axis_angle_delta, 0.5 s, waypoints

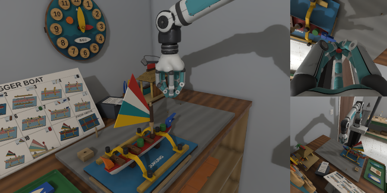R 694 28 186, 0 0 -100, -55 -84 0, 9, tips 0 -12 147, 13 -4 147, 8 11 146, -7 10 147, -11 -4 146. Base. Camera 299 596 432, 64 -69 -35, -75 -66 -6

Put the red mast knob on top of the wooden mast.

position: -1.6 10.7 6.0; rotation: 0.10 0.01 -0.99 1.5; gripper: 0.0; thumb: 0.0 0.9 -0.5; index: -1.3 0.5 -0.7; middle: -0.7 -1.0 -0.7; ring: 0.8 -1.2 -0.8; little: 1.1 0.4 -0.7
base: 0.0 0.0 0.0
